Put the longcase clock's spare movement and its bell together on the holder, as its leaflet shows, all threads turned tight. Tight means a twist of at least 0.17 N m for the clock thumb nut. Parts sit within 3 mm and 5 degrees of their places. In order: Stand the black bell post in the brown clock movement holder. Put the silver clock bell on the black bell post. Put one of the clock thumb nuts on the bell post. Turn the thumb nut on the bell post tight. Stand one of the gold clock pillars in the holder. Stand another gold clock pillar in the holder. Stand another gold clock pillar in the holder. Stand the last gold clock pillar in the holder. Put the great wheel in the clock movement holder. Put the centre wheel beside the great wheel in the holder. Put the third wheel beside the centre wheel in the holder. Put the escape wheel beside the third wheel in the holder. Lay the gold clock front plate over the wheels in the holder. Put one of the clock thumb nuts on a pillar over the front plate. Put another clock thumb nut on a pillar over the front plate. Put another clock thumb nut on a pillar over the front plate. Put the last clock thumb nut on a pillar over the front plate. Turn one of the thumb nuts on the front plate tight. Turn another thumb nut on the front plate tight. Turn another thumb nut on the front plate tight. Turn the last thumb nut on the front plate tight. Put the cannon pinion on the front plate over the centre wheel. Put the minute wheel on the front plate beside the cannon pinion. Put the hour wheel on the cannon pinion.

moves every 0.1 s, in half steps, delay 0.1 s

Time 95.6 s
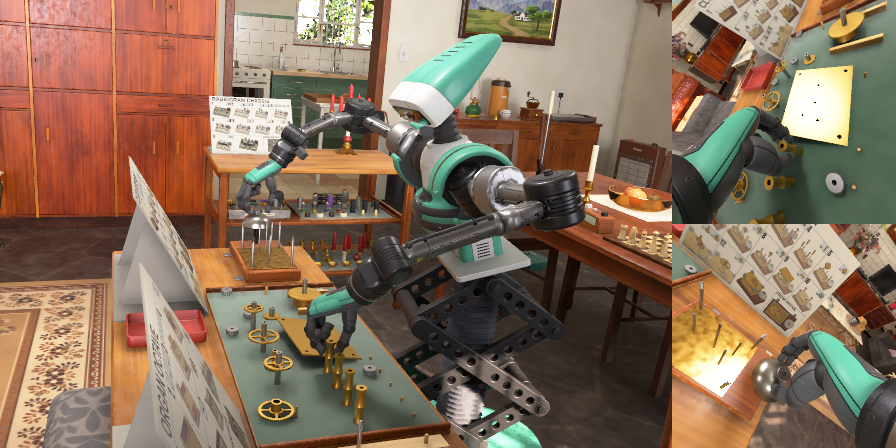C516 R457617684502600500408502460038t515520624i523572625m507574625r490541561l478540555e522558766 L509634519500600501589500454012t515468625i524440626m506441625r490460566l479461560e603562534

R501496502t500502500 Lt500494498r500500497
R498474507498498501500t500501500l500500502 L500490500t500494498i500504499m500504499r500500497l501500497
R494454515492494502500 L500478500r500500497
R490460535484486503500l500500502 L501468502r500500497l500500498
R485484556476478504500 L500462506r500500497l500499498
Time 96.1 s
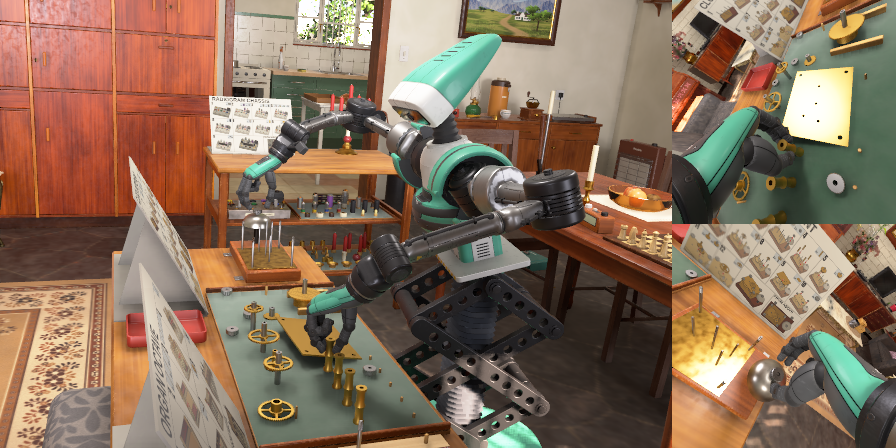C516 R456613685501600498409500458036t515521624i524572625m507572626r490541565l478540558e524558768 L509633519500600501589500454010t515466624i524439625m507441625r490460562l479461555e603562534

R479506566472474505500l501500501 L494456521t500492498
R476520567470474504500 L483454539i499505498m499504498r500499498l500499498
R476526567471474501500 L473460564t501491498r500499498
R476530567471474501500 L465464585l500499498
R478534566471474501500 L461468599r499499498
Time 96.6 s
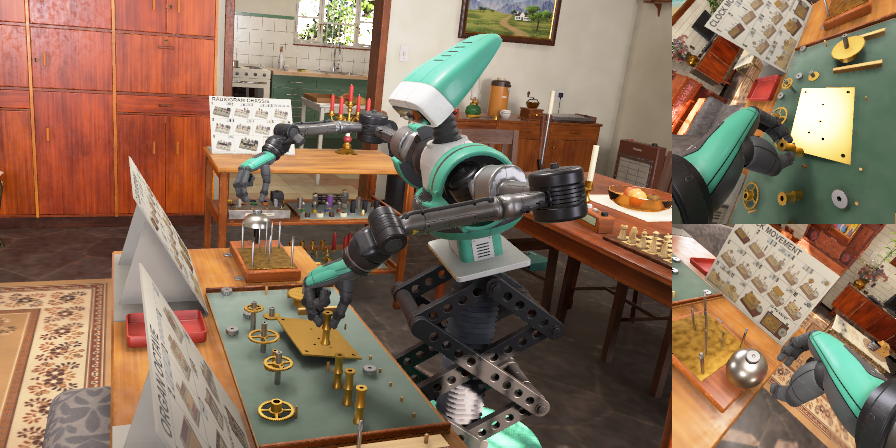C516 R451614700502597475420486441036t515521624i524572625m507572626r490541566l479540559e535568778 L506622527500600501589500454010t515466624i524440625m506442625r491459558l479460552e605559535

R477536564470474499500 L458472604l500499499
R479534557474476498500 L457476607
R481530546478480497500 L455480607r500498499
R487526532482486497500 L457482607
R492522520489490499500 L458482609
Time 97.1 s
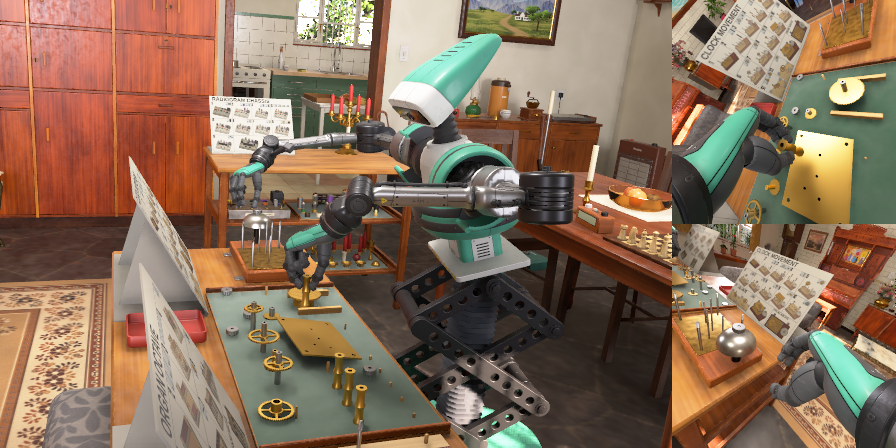C516 R446623715512587452434471430036t515521624i524572625m507572626r490541566l479540559e532576776 L494615557501600500589500454010t515466624i524439625m506442625r490457556l478458551e595565532

R497512509 L458480609
R499504504498498501500 L457480607
L457482607501498502500
L455482607
L456482609
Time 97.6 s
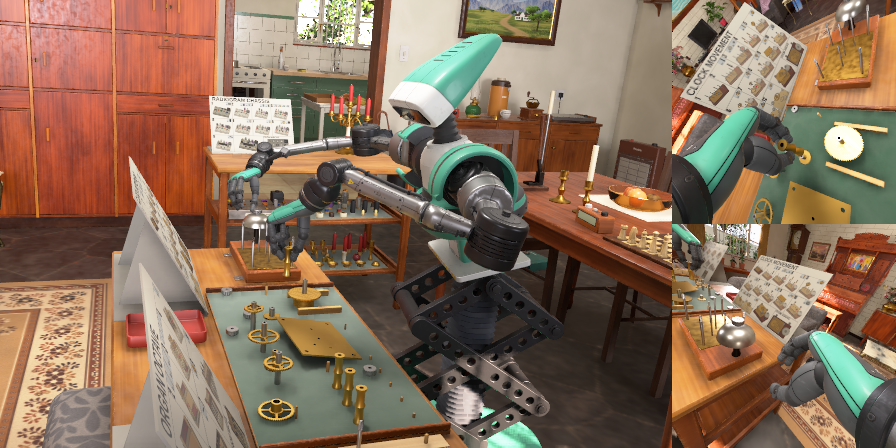C516 R445625717513585449437468430036t515521624i524572625m507572626r490541566l479540559e531577776 L484611582500600500589500454010t515466624i524439625m506442625r490457556l478458551e576584532

R500500500 L456482609
L458482609
L458482609
L458482611
L458482609
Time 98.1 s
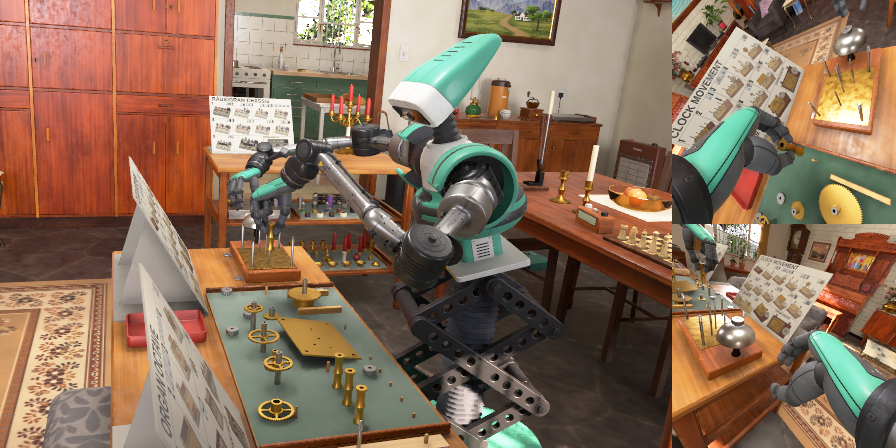C516 R445625717513585450437468429036t515521624i524572625m507572626r490541566l479540559e531577775 L470606612500600500589500454010t515466624i524439625m506442625r490457556l478458551e541597549

L458482609
L458484609
L458486609
L456488609
L458492609
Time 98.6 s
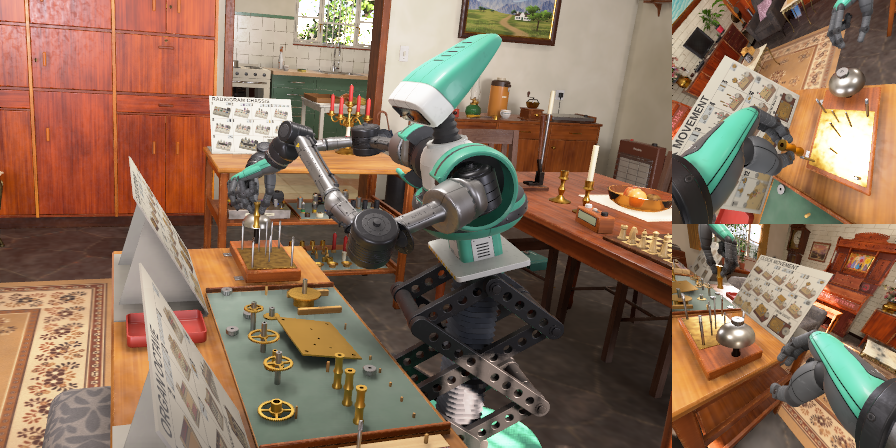C516 R445625717513585450437468429036t515521624i524572625m507572626r490541566l479540559e531577775 L460603638500600499589499454010t515466624i524439625m506442625r490457556l478458551e525595566

L460498604502500499500e456476584
L465506587
L472514568t500491497m500503499
L480522542
L490526520
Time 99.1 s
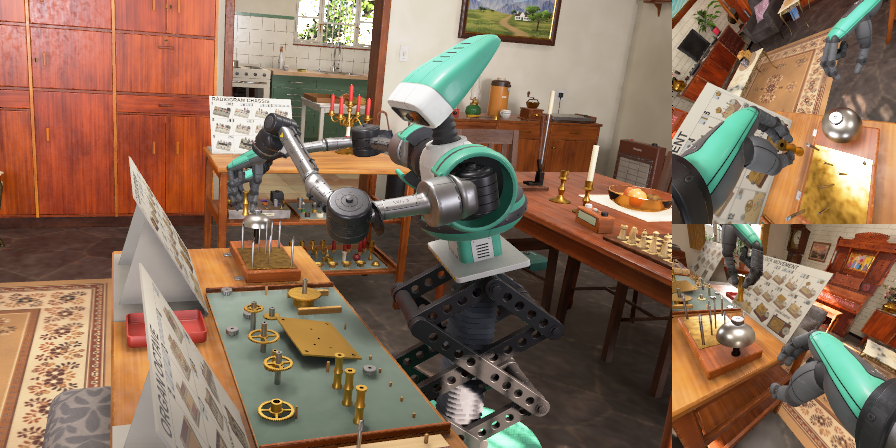C516 R445625717513585449437468429036t515521624i524572625m507572626r490541566l479540559e531578776 L450603662501600499589499454010t515465624i524439625m506442625r490457556l478458551e514590587

L497518505
L500506500
L499500498501500502500
hold
hold
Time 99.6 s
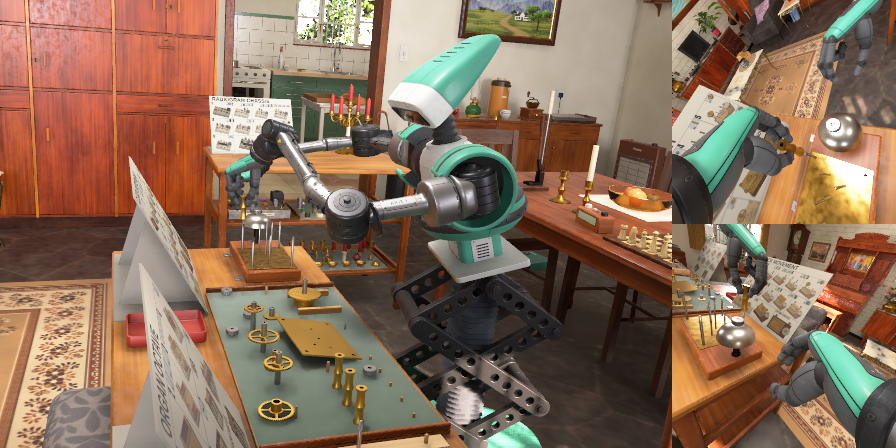C516 R445625717513585449437468429036t515521624i524572625m507572626r490541566l479540559e531578776 L449607665500600500589500454009t515465624i524439625m506442625r490457556l478458551e514591589

L502500499
hold
hold
L503502501499500503500
hold
L503502501501500502500
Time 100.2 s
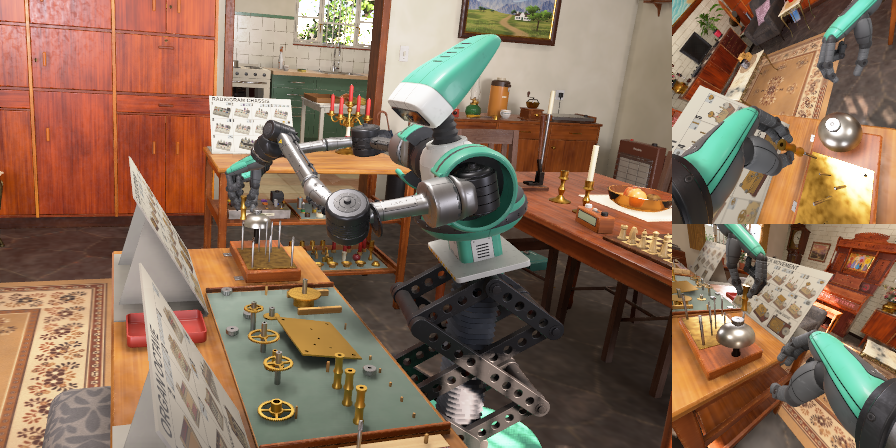C516 R445625717513585449437468429036t515521624i524572625m507572626r490541566l479540559e531578776 L449607665499600499589501454009t515465624i524439625m506442625r490457556l478458551e514592588

hold
hold
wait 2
Lt501492498i499506498
hold
L501498502
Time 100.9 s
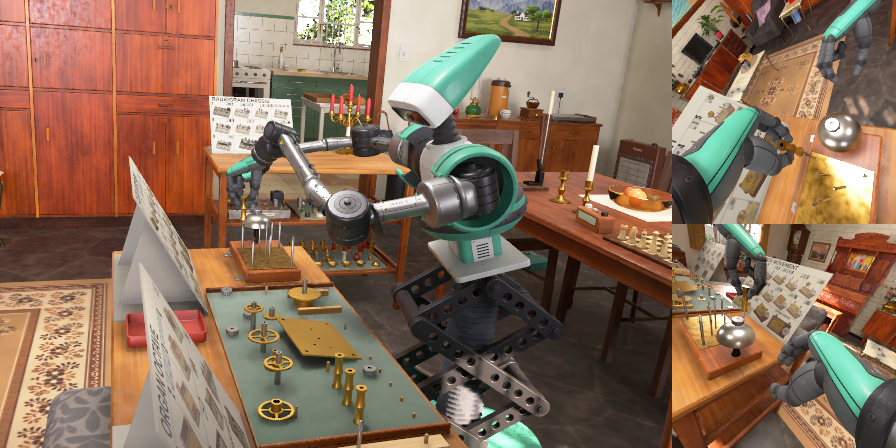C516 R445625717513585449437468429036t515521624i524572625m507572626r490541566l479540559e531578776 L449608665498600500589501454010t515465624i524440625m506442625r490457556l478458551e515592588

hold
hold
L500498500
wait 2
L500502500497500499500
L500504500
L500506500497500499500
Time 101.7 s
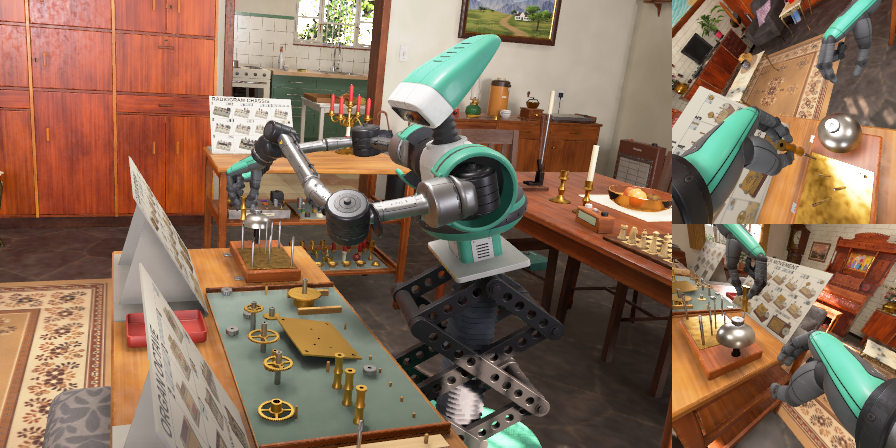C516 R445625717513585449437468429036t515521624i524572625m507572626r490541566l479540559e531578776 L449608666499600499589501454010t515466624i524440625m506442625r490457556l478458551e514592589

L500506500
L500506500
L502506499
L502504499
L500504500
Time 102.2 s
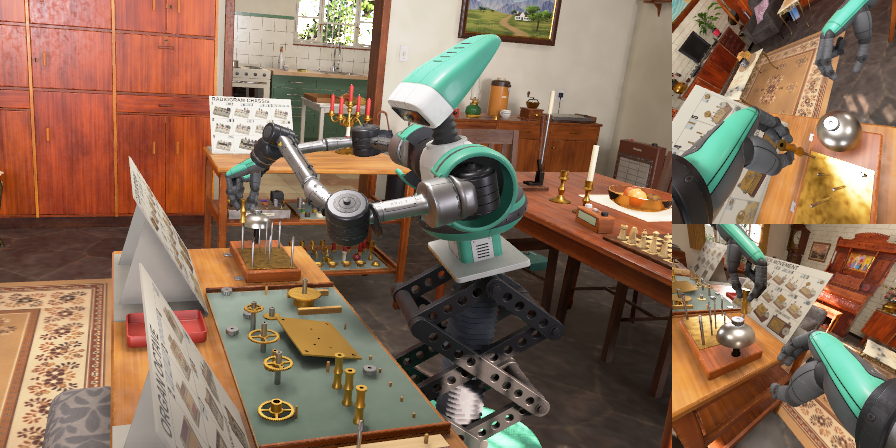C516 R445625717513585449437468429036t515521624i524572625m507572626r490541566l479540559e531578776 L449610665499600498589500454010t515466624i524440625m506442625r490457556l478458551e514592589

L500502500
hold
hold
hold
L500514500
L500530500
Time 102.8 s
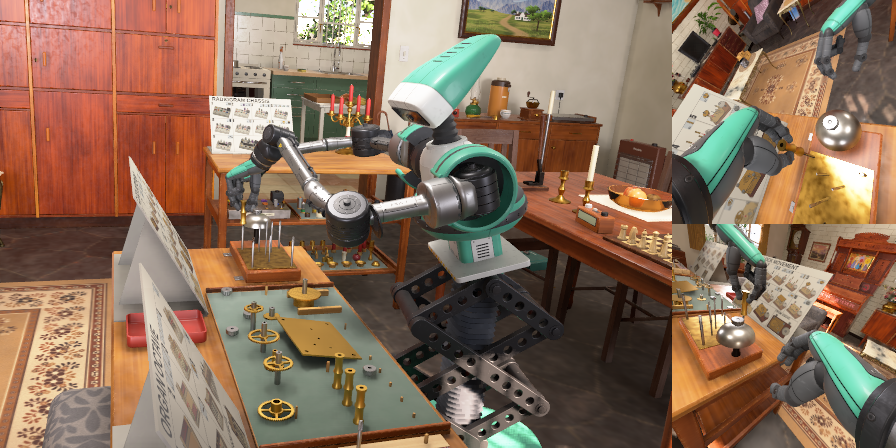C516 R445625717513585449437468429036t515521624i524572625m507572626r490541566l479540559e531578776 L449610666499600498589500454010t515466624i524440625m506442625r490457556l478458551e515593589

L502540499
L502540499
L500540500
L500540500
L500538500
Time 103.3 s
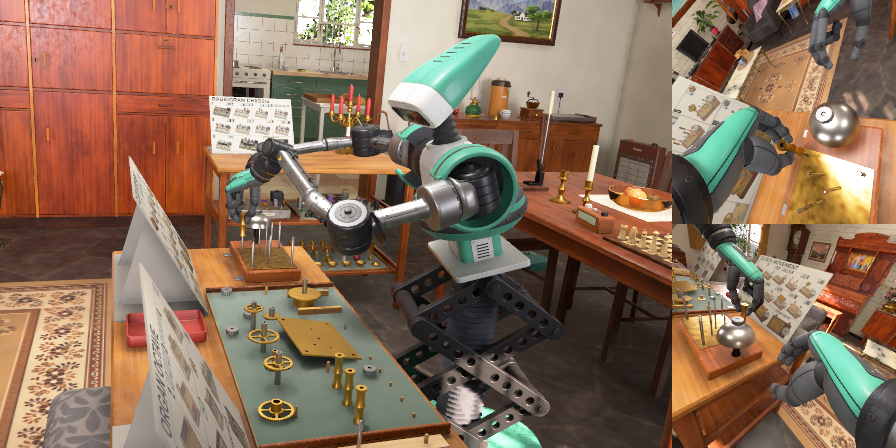C516 R445625717513585449437468429036t515521624i524572625m507572626r490541566l479540559e531578776 L449621665499600498589500454010t515466624i524440625m506442625r490457556l478458551e517599588

L501536502
L500528500
L500518500
Le501498496
hold
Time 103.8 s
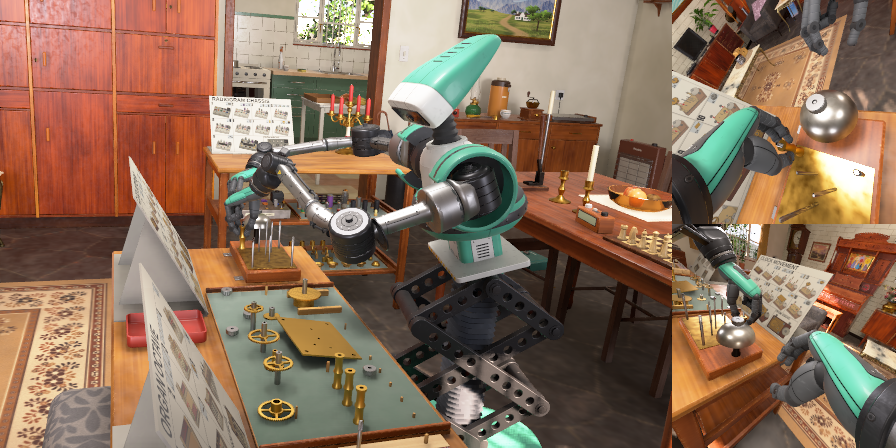C516 R445625717513585449437468429036t515521624i524572625m507572626r490541566l479540559e531578776 L449628665499600498589500454010t514466624i524440625m506442625r490457556l478458551e518602587

hold
hold
Lt502491497
hold
hold
Lt501495499i499503499m500501499
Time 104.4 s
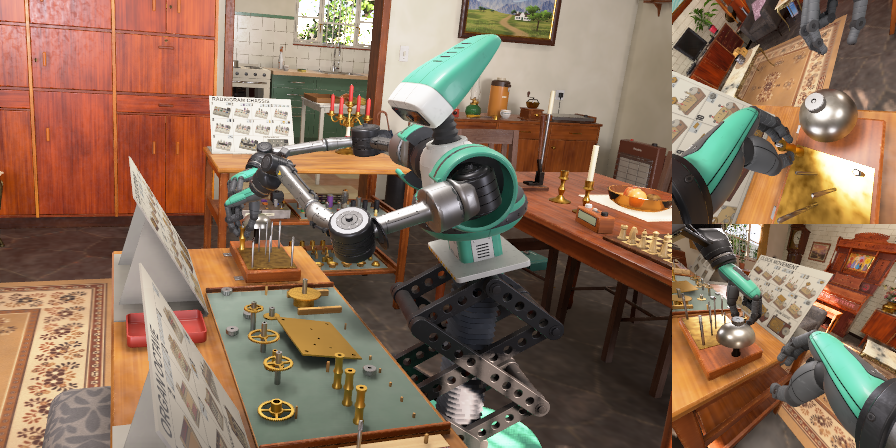C516 R445625717513585449437468429036t515521624i524572625m507572626r490541566l479540559e531578776 L449628665499600498589500454010t515466624i524440625m506442625r490457556l478458551e518601587

Lt499500500i500501500m500500501
L502496499t500501500i500499500m500499500
L502490499t500501500i500498500m500498500
L501468497t500502500i500498500m500497500
L503440495t500503500i500497500m500497500
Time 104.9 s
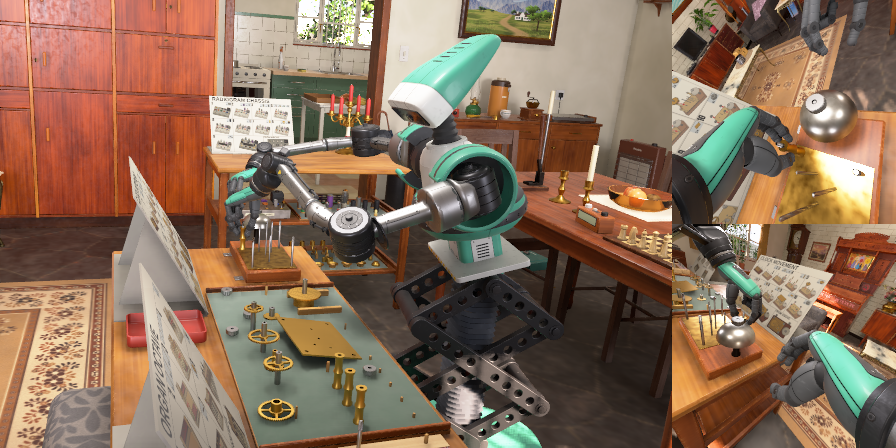C516 R445625717513585449437468429036t515521624i524572625m507572626r490541566l479540559e531578776 L449626665499600498589500454014t514468624i524438625m506440625r490457556l478458551e517600587

L509416476t500508500i500492500m500491500r500502503l500501503
L519408454m500491500r500501503
L529422427t501505500r500502506l501502506
L537444408r500501504e524486425
L541466394l500500503e536496412
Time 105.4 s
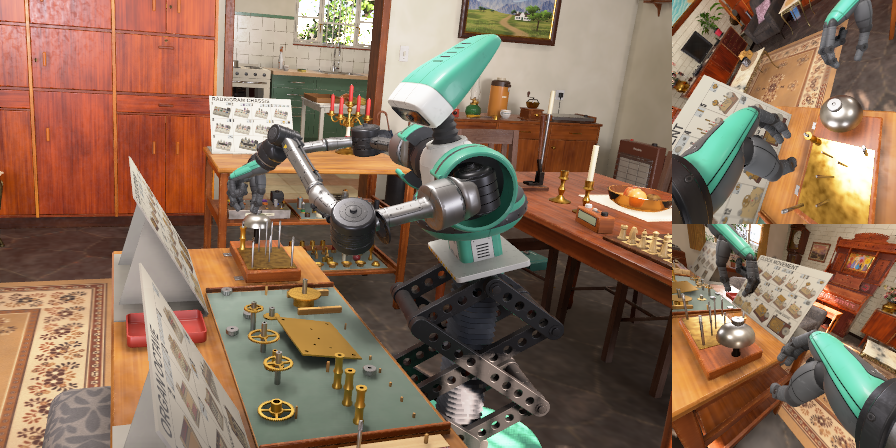C516 R445625717513585449437468429036t515521624i524572625m507572626r490541566l479540559e531578776 L455606652499600498589500454031t515476624i524430625m506430625r490459562l479461557e519594576

L542480389r500500502l500500502e548504410
L543496389r500500502l500500502e558510414
L543504389r500500502e569510414
L543510389r500500502e576508416
L543512389
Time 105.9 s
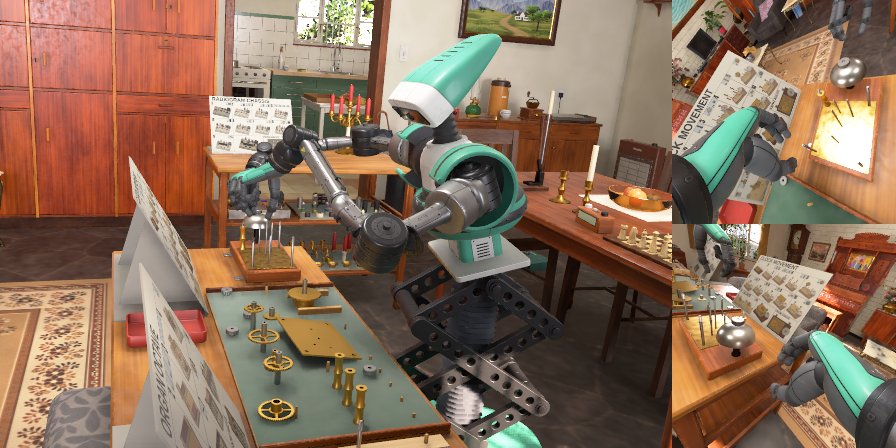C516 R445625717513585449437468430036t515521624i524572625m507572626r490541566l479540559e531577776 L465604627499600499589501454031t515476624i524430625m506430625r490459564l478461559e531595558

L543516389501500497500r500501501
L543516389
L545514388
L546512390
L544514391
